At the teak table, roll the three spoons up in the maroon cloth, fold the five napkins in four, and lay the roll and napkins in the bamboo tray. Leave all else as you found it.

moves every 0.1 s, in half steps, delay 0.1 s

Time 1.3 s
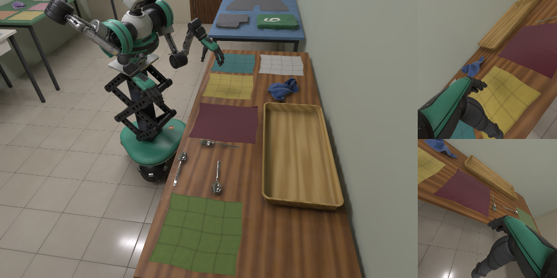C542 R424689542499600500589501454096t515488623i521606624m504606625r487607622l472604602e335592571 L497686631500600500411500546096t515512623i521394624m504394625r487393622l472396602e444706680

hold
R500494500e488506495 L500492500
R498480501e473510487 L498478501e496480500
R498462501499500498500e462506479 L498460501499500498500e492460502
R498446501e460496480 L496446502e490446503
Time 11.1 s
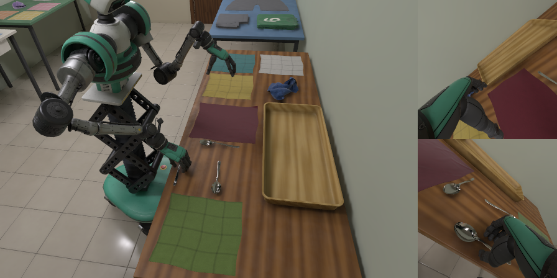C542 R461721459501600500599499484028t515526625i521569625m504568625r488568622l472572610e376627424 L508661550500600500402500518096t515512623i521394624m504394625r487393622l472396602e438677582

Rt500504500i500496500m500495500r500495500l501494500
Rt500504500i500496500m500495500r500495500l500494500
Rt500504500i500495500m500494500r500495500l500495500
Rt500505500i500496500m500495500r500495500l500494500
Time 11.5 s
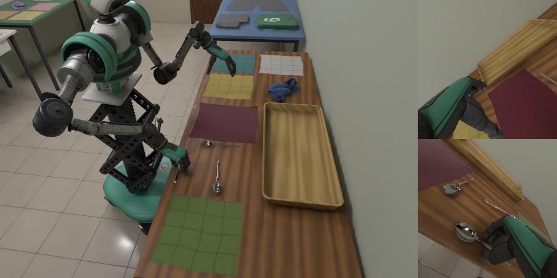C542 R461721459501600500599499484017t515530625i521564625m504562625r488563622l472565610e376627423 L508661550500600500402500518096t515512623i521394624m504394625r487393622l472396602e438677582

Rt500505500i500495500m500495500r500495500l500494500
Rt500505500i500495500m500494500r500495500l500494500
Rt500505500i500495500m500495500r500495500l500494500
Rt500505500i500495500m500494500r500495500l500495500
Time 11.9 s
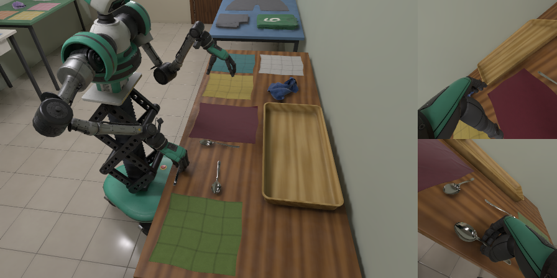C542 R461721459501600500599499484006t516536625i521558625m504556626r488556622l472558610e376627423 L508661550500600500402500518096t515512623i521394624m504394625r487393622l472396602e438677582

Rt499500500i500495500m500500499r500495500
Rt499501499i500497500m500498499l500497499
Rt500509497i500497498m500497498r500496500l500497499
Rt501516494i499496497m501495498
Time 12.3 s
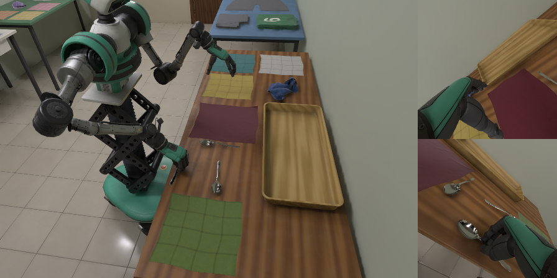C542 R461721459501600500599499484002t515536625i521554626m504554625r488551622l472553609e376627423 L508661550500600500402500518096t515512623i521394624m504394625r487393622l472396602e438677582

Rt502520493i499493497m501495498
Rt501514494
Rm500497499l501500500
Ri500492497
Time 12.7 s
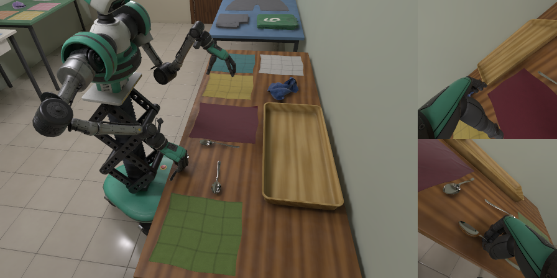C542 R461721459501600500599499484000t515545622i521554625m505551624r488549622l472551609e376627424 L508661550500600500402500518096t515512623i521394624m504394625r487393622l472396602e438677582

hold
Rt501511496
Ri499493497
hold
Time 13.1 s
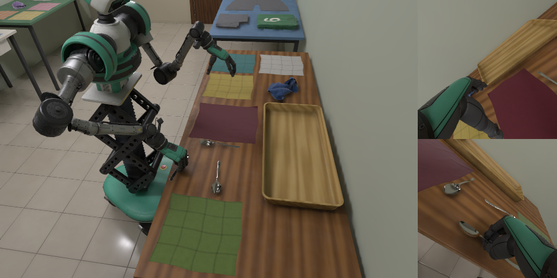C542 R461721459501600500599499484000t515545622i522554625m504550624r488549622l473551609e376627424 L508661550500600500402500518096t515512623i521394624m504394625r487393622l472396602e438677582

R501496502t501509497i499494498
R503492501t501504499i499496499m500499500r500499500l500501500
R506484503499500498500t500502499i500497499
R509476504
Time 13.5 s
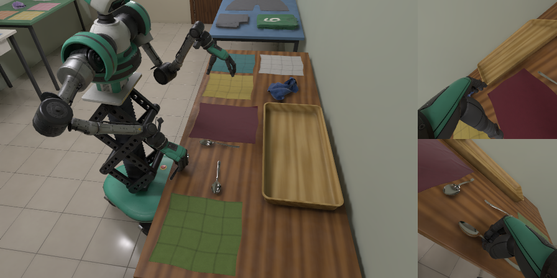C542 R462720459501600500599499484000t515544623i521554625m504550625r488549622l473551609e376627423 L508661550500600500402500518096t515512623i521394624m504394625r487393622l472396602e438677582

R513468507500500496500
R513466507500500496500
R513466507i499497499r500503500l500501500
R512468505498500496500
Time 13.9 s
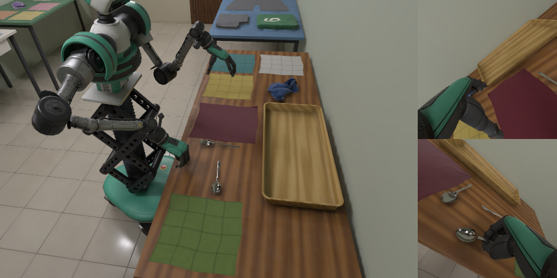C542 R464714460503600500599497484000t515544623i521554625m504550625r488548622l473552609e376625423 L508661550500600500402500518096t515512623i521394624m504394625r487393622l472396602e438677582

R509474504
R506480503t501504499
R504488503r500497500
Rl500501500
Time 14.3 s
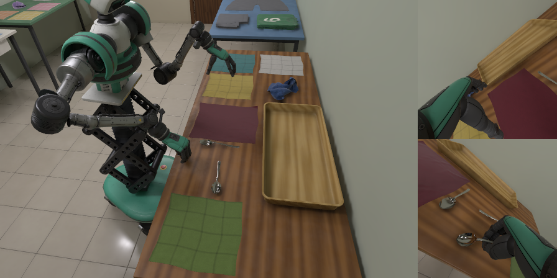C542 R466709461505600499599495484000t515544623i521554625m504550625r488551622l473553609e376624423 L508661550500600500402500518096t515512623i521394624m504394625r487393622l472396602e438677582

hold
hold
R500502500
R499506498
R500512496r500503500
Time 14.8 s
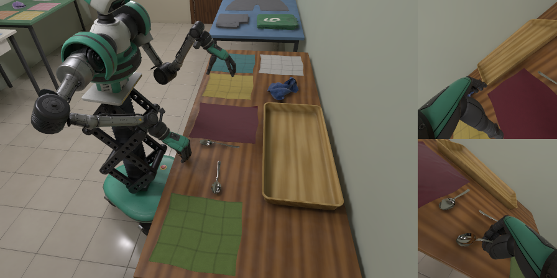C542 R466709461505600499599495484000t515544623i521554625m504550625r488548622l473554609e376624423 L508661550500600500402500518096t515512623i521394624m504394625r487393622l472396602e438677582

R499518494501500502500
R498522492502500504500
R496524488
R497526490500500504500
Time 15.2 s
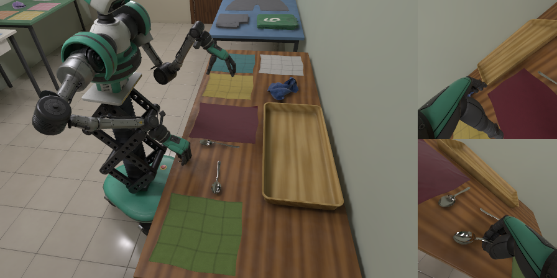C542 R466712460503600500599497484000t515544623i521554625m504550625r488550622l473554609e376625423 L508661550500600500402500518096t515512623i521394624m504394625r487393622l472396602e438677582

R497526490
R496524493
R497520490501500502500
R499514494
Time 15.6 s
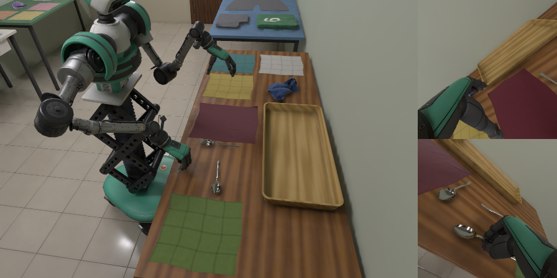C542 R465718458501600500599499484000t515544623i521554625m504550625r488551622l472554609e377628423 L508661550500600500402500518096t515512623i521394624m504394625r487393622l472396602e438677582

R500508496501500502500l500501500
R499504498t500501499i500498499m500501499r500502500l500502500
Rt500497501i500501500m500504500r500505500l500504500
Rt500493501i500503500m500507500r500506500l500505500
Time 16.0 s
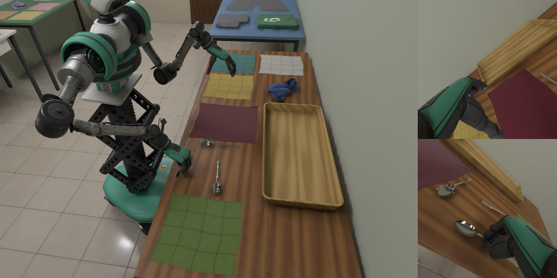C542 R465720457500600501599500484000t515543623i521554625m504550625r488551622l472555609e377629424 L508661550500600500402500518096t515512623i521394624m504394625r487393622l472396602e438677582

Rm500506501r500505500
hold
Rt500496500i500503500m500503500r500503500l500502500
R500498500t500497500i500503500m500503500r500503500l500503500
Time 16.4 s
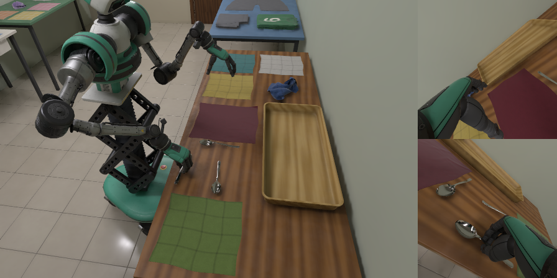C542 R465720457500600500599500484005t515537624i521557625m504557625r488557622l472560609e377629424 L508661550500600500402500518096t515512623i521394624m504394625r487393622l472396602e438677582

hold
hold
Rt500497500i500503500m500503500r500503500l500503500
R500498500
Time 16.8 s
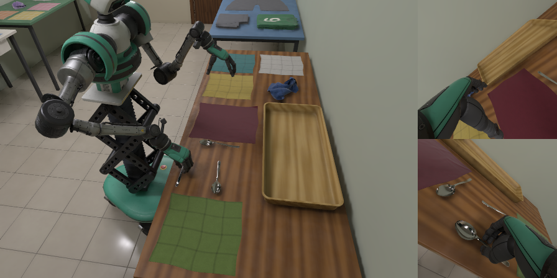C542 R465720457500600500599500484011t515534624i521560625m504560625r488560622l472563609e377629424 L508661550500600500402500518096t515512623i521394624m504394625r487393622l472396602e438677582

hold
hold
Rt500497500i500503500m500503500r500503500l500503500
hold
R500498500t500497500
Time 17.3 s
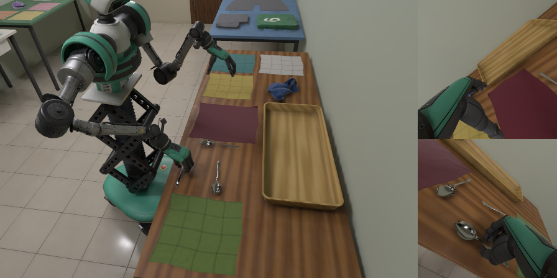C542 R465720457500600500599500484018t515530624i521564625m504564625r488564622l472566609e377629424 L508661550500600500402500518096t515512623i521394624m504394625r487393622l472396602e438677582

hold
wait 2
R499500503
R501500506500504500500
R502500508500506500500
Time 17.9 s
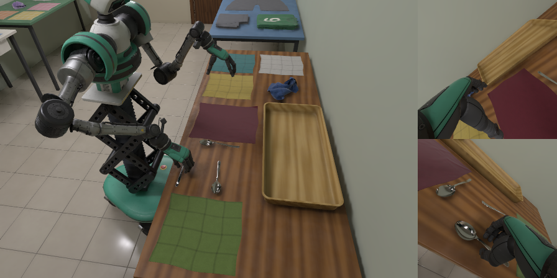C542 R465720457500600500599500484022t515528624i521565625m504565625r488565622l472568609e377628424 L508661550500600500402500518096t515512623i521394624m504394625r487393622l472396602e438677582

R505498509500506500500
R504498507500506500500
R504500507
hold
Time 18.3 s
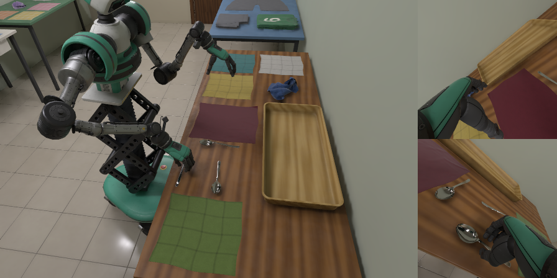C542 R466719459500600500598500479022t515528624i521565625m504565625r488565622l472568609e378630424 L508661550500600500402500518096t515512623i521394624m504394625r487393622l472396602e438677582

hold
hold
Rt500505500i500496500m500495500r500494500l500495500
hold
Rt500505500m500495500r500494500l500495500
